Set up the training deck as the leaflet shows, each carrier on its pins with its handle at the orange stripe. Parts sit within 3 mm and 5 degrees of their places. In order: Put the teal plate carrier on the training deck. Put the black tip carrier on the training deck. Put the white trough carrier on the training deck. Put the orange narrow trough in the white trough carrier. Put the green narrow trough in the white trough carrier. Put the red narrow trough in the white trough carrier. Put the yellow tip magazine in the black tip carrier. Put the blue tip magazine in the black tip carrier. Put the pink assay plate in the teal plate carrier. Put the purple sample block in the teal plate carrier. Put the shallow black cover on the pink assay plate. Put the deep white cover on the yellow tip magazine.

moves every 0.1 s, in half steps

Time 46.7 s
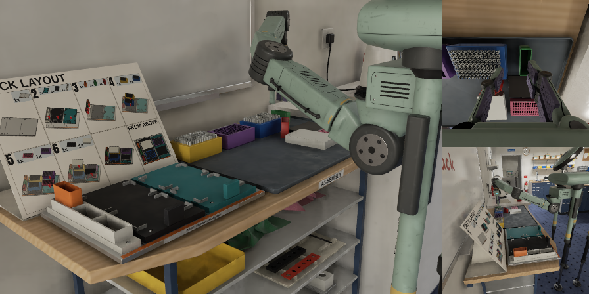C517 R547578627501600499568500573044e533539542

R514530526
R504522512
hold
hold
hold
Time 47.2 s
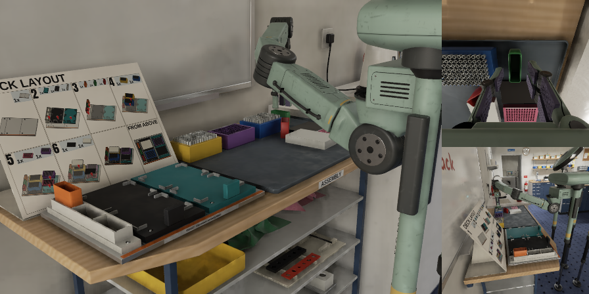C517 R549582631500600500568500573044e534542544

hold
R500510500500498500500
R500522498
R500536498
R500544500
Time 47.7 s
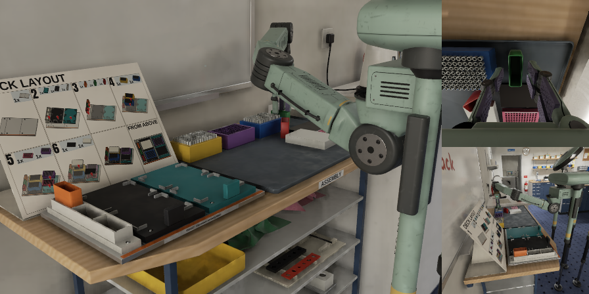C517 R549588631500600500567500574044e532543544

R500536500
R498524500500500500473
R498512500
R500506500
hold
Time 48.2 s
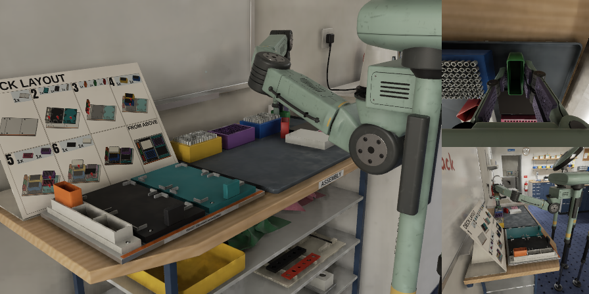C517 R549593631500600500567500574026e531546543

hold
hold
R500486500
R500468498
R497442492
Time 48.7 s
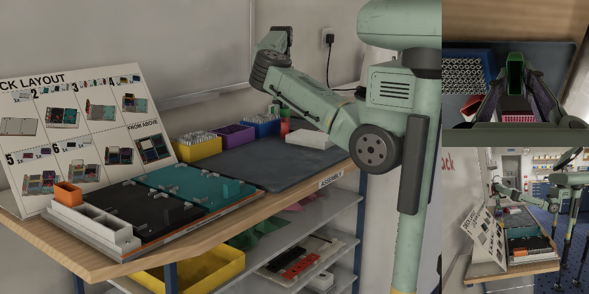C517 R549588630500600500568500574025e531544543

R491424483
R478412463
R465412438
R451430416
R445454401
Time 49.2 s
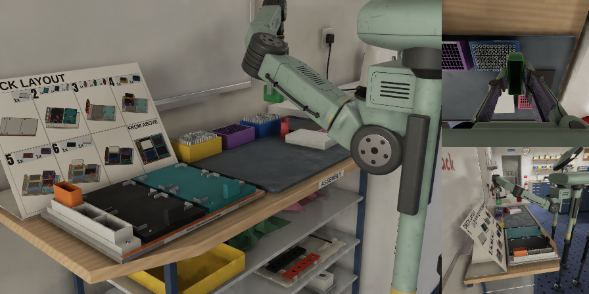C517 R540568616500600501567500574025e527534533

R440476392
R439490388
R437500386
R437502386
R438502390e460510395
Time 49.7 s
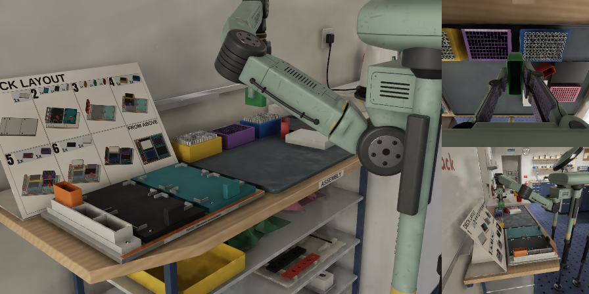C517 R525565590500600501568499574025e511530504

R437500386e466514392
R440500390
R439502388
R437502386
R437502386
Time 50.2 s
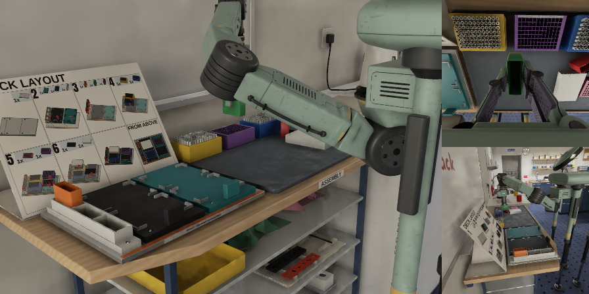C517 R506565557500600501567500574025e504534474

R438502390
R437502388
R438500390
R438500390e528504411
R438502390e534500414
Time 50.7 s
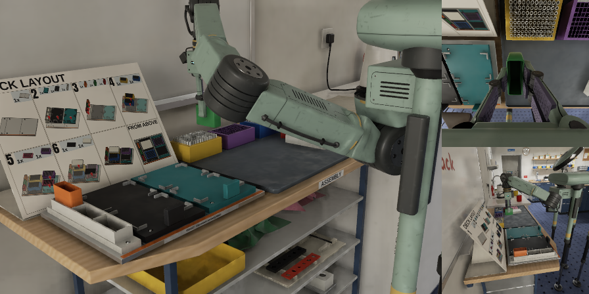C517 R491565531500600501568499574025e507539449

R437500386e537502420
R437500386e544494425
R440500390e541494437
R437500388
R440502390e534502453
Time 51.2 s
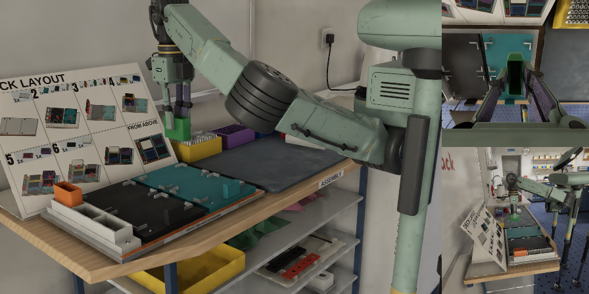C517 R472566499501600500568499574025e516539430

R437502388e536490458
R437498388498502502500e530494467
R438500390
R438502392
R438502390
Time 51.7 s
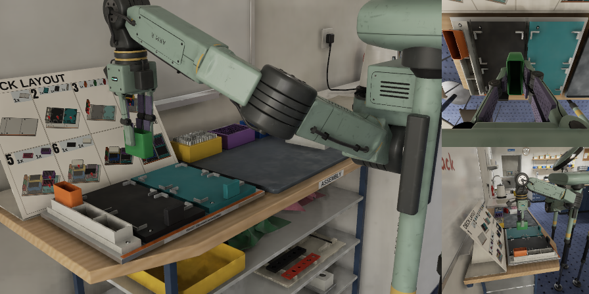C517 R455566469500600500568499573025e522540422

R437502388
R440506395
R443510401
R452516418
R463520439
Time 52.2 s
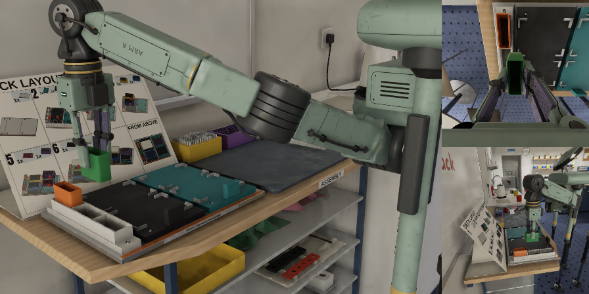C517 R440568444501600500568499573025e521542422

R477524465
R488522484
R495514495
hold
hold
hold
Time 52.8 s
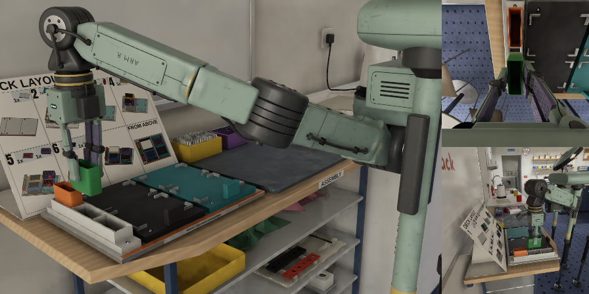C517 R438572440500600500568500573025e520544422

R498512500
R498526500
R500540498
R500546498e506516485
R500540500e506506489
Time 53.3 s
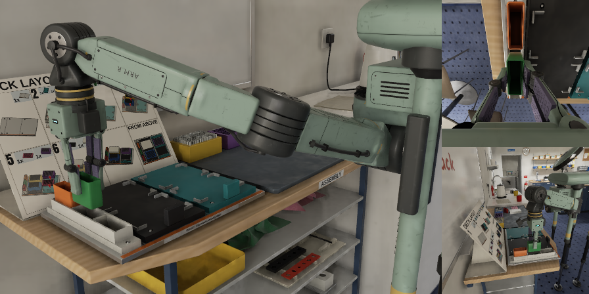C517 R437579440500600500568500573025e521547420

R500528502502500500500e505500493
R500522500
R500522500
R500522500
R500518500
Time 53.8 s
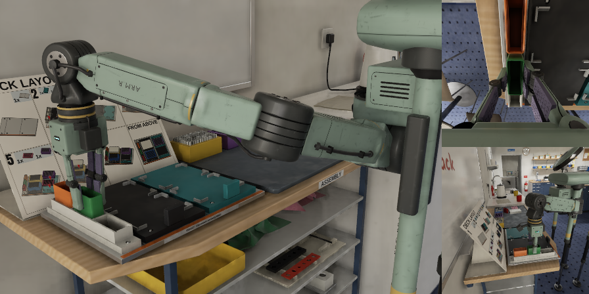C517 R437586440500600500568500573025e522549418

R500510500
hold
R500500500
hold
R500500500500500498515
hold
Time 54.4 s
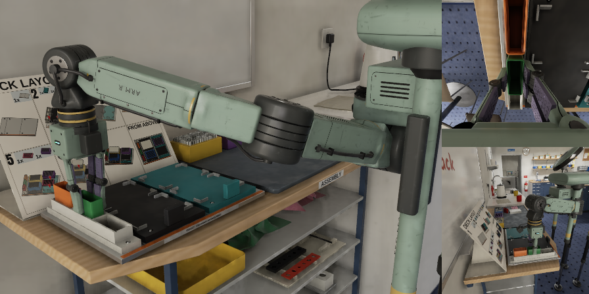C517 R437587440500600500568500573025e522549418

R500500500500500500500
hold
R500498500
R500488500
R503472504
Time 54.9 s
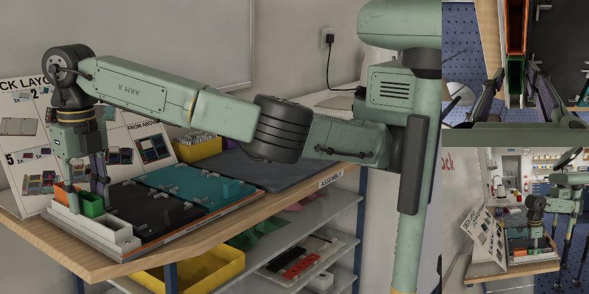C517 R437586440501600500568499573040e522549418

R510452515
R521442531500500500504
R541454563498504500500
R560478592500510500500
R572492607500514500500
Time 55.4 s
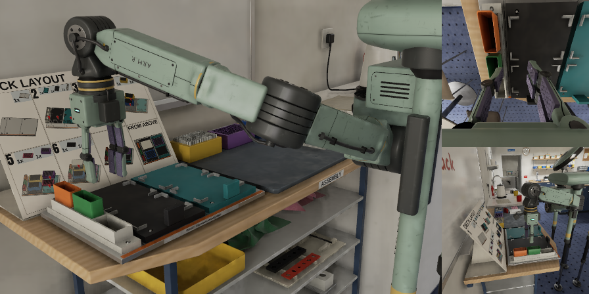C517 R446576453500600500571500571044e525543418

R574498606500516498500
R572500609502518498500
R573500611502518498500
R572500609502520498500
R575500610502522498500
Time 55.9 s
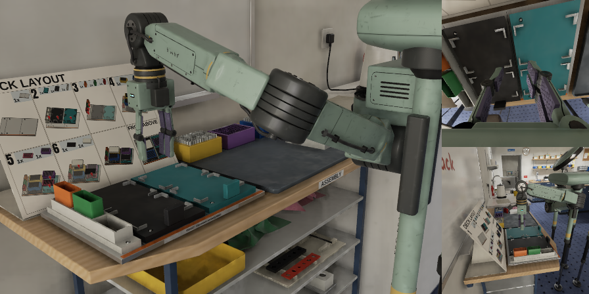C517 R466575480500600499581501559044e526540418

R575500610502524498500
R573500611502524500500
R573500613502524500500
R573500611502524498500
R575500610500526498500
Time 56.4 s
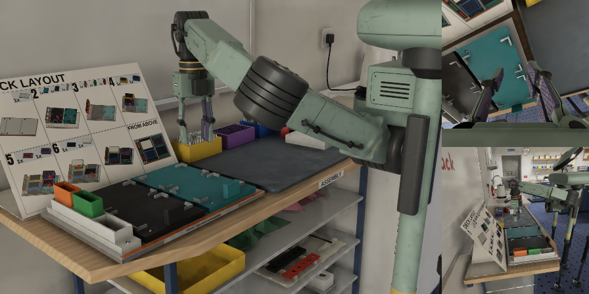C517 R486575509500600499592500540044e519537428

R575500610500526500500
R575500610502526500500
R570500609502524498500e455498583
R573502611502524498500e449512596
R570502607502524500500e462504599
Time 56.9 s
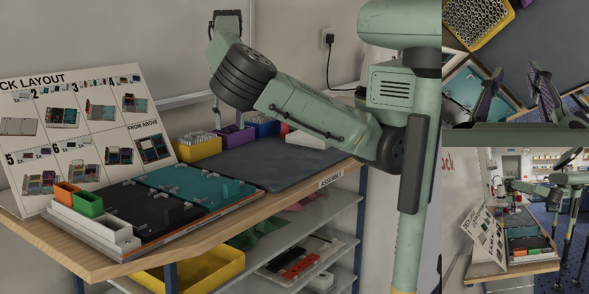C517 R504575535500600499598500520044e509534450

R574500608502524500500
R574498608502524500500e476502615
R572500609502522500500e477518623
R570502609502520498500e489510623
R573502611502520500500e506496622
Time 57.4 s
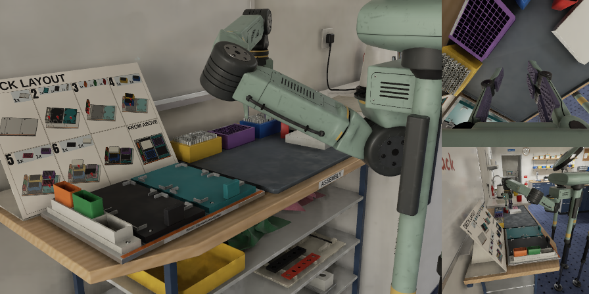C517 R526575566500600499600500497044e504535482

R572500609502518500500
R570504605502514500500
R568510603502512500500
R557516585502510502500
R544520564
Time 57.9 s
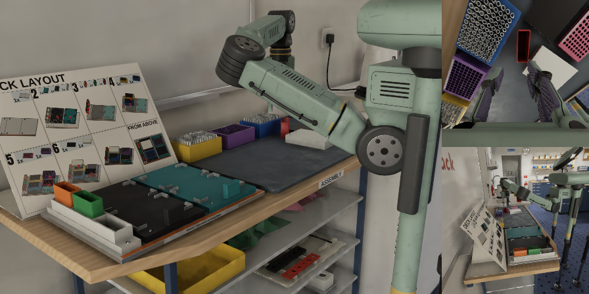C517 R545577592500600498599500484044e512534511

R526524541502502500500
R511522523
R503514510
R500504502
hold
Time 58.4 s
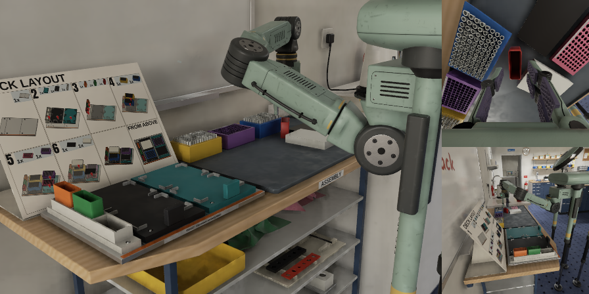C517 R549581598500600499599500483044e514535517

hold
R500512500502498500500
R500524500
R498538498502496500500
R498548498
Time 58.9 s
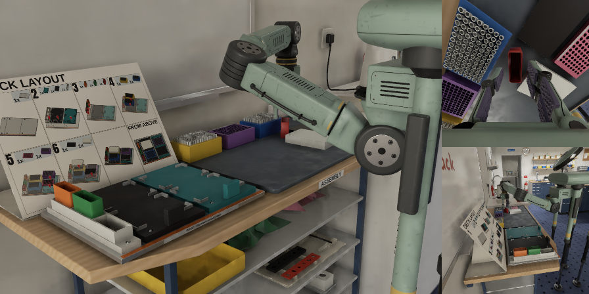C517 R549586598500600500599500484044e512537516

R500542500
R500526500500500500473
R500512500
hold
R500502500
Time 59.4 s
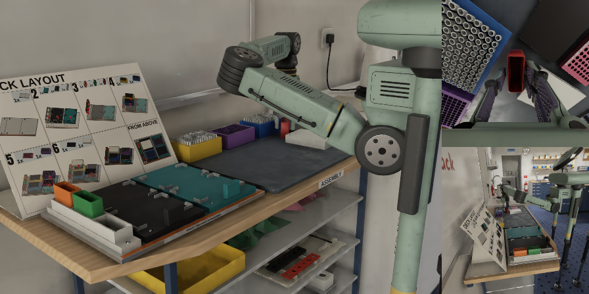C517 R549593598500600500599500485035e511540516

hold
hold
hold
hold
R500486500
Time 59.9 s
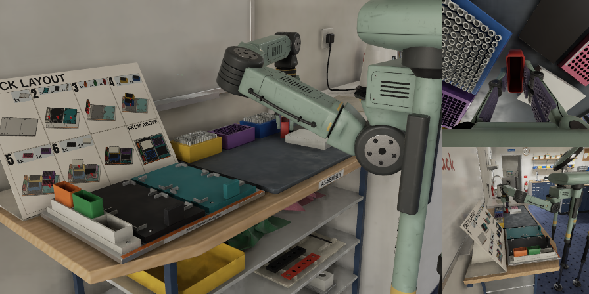C517 R549593598500600500599500485025e511540516

R500468498
R497442492500500500490
R490422483
R478412461500498500500
R467410436500496500500e485488450
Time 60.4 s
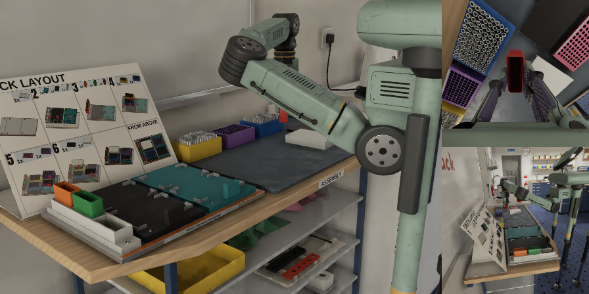C517 R547576594500600501599500486025e512533511

R453432414498492500500e472506429
R443456397498488500500e470504407
R440480390498486500500
R439492384498484500500
R439500384498482498500e488504376
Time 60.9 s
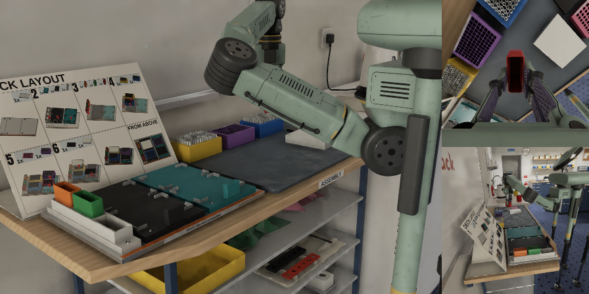C517 R532566567499600502600501496025e504534486

R439500386498482498500e498506377
R439500386498480500500
R439502388498478500500
R437502384498478498500
R439502384498478498500e530516389
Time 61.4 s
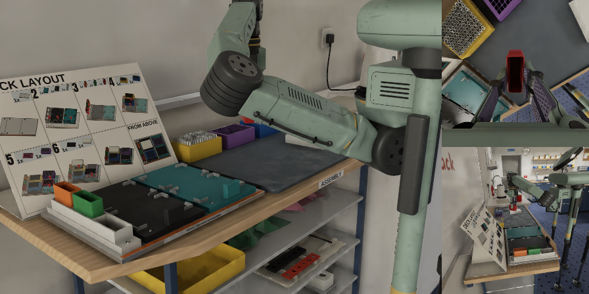C517 R515565538500600502599500514025e505539454

R439502384498476500500e546500388
R439500384498474500500e561490390
R439500386498476500500e561496404
R439502388498476500500e567490416
R437502388498476500500e564494426
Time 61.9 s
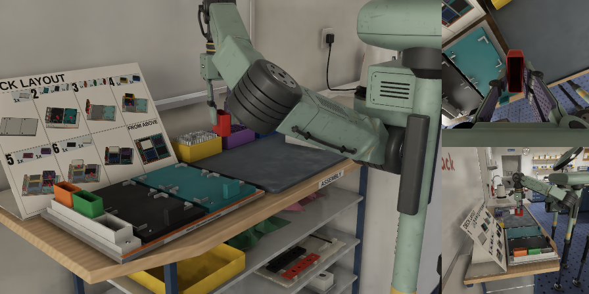C517 R498566508500600501593500536025e520538426

R439500388498476500500e554506440
R439500388498476500500e553504448
R439500388498478500500e556490455
R439500386498478502500e549494463
R439500388498480502500
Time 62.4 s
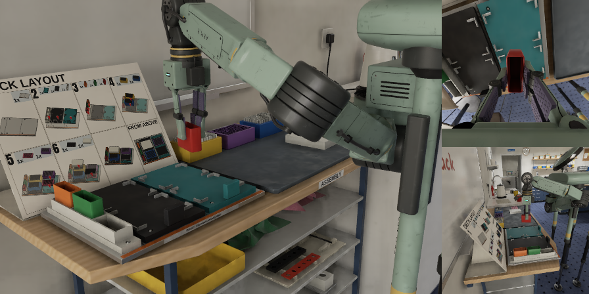C517 R481565478500600501584499555025e534538412

R437500386498480500500
R440500390500480500500e520500485
R439502388498482502500e517498490
R439502388498484502500e506500497
R438506390498486502500e500496502
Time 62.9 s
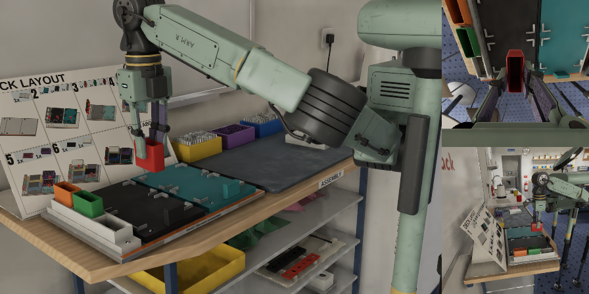C517 R464566448500600501573499568025e538540408

R440510395498488502500e493498505
R451516412498492502500e489502506
R462522433498494500500
R474524459
R485524480
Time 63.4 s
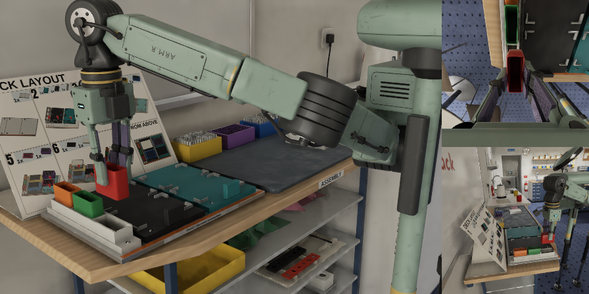C517 R453570427501600501568499574025e535541410

R493514495
hold
hold
R498514502500500502500
R498528502
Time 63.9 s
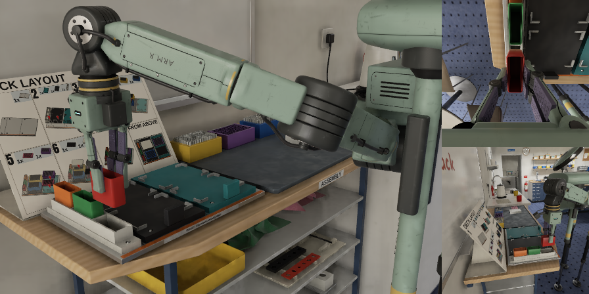C517 R452573427499600500568500573025e535542409

R498540502502500502500
R498544502
R498538502502500502500
R500528500
R500522500500500502500
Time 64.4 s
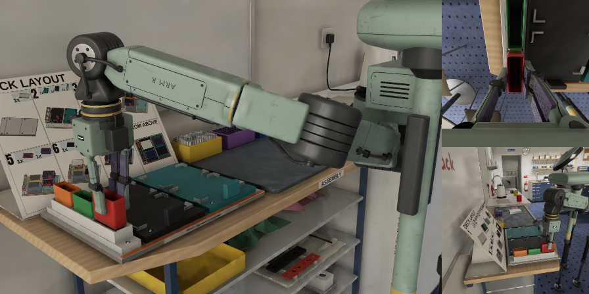C517 R451582427498600502568500573025e537547406

R500524500
R498530500
R496532503
R494528503
hold
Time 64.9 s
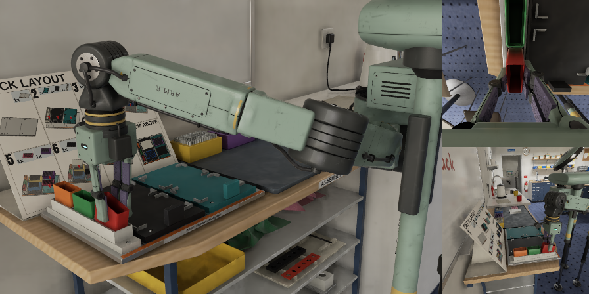C517 R452585426497600502568501574025e538549404

R493514505
hold
hold
R497506505
R498502502500500502515
hold
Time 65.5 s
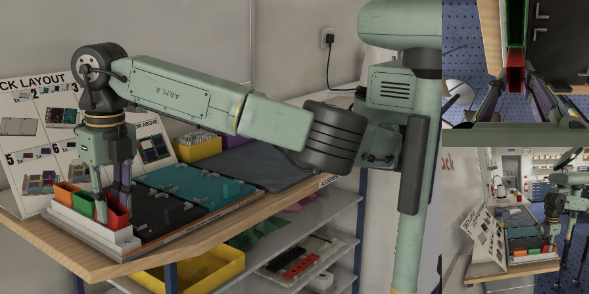C517 R452586426497600502568501574026e538549404

hold
R502498500
hold
hold
hold
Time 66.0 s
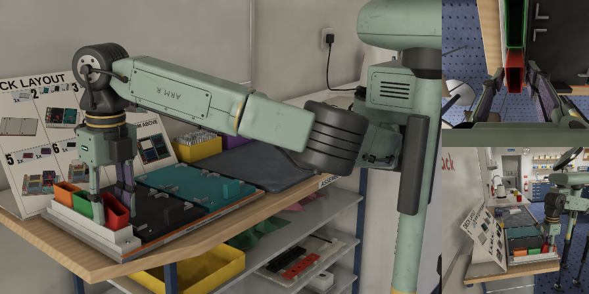C517 R452586426497600502568501573040e539549404

R500498500507500507500
R500498500514500516500
R502498498519500521500
R502498498522502523500
R500498498522502523500
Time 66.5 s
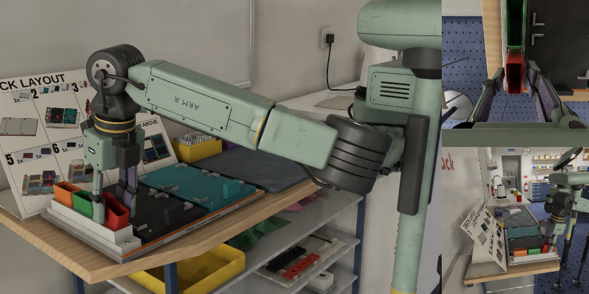C517 R452585426483597515568501573040e546555398

R500498498517500520500
R500498500512500512500
R500500502505500503500
hold
hold
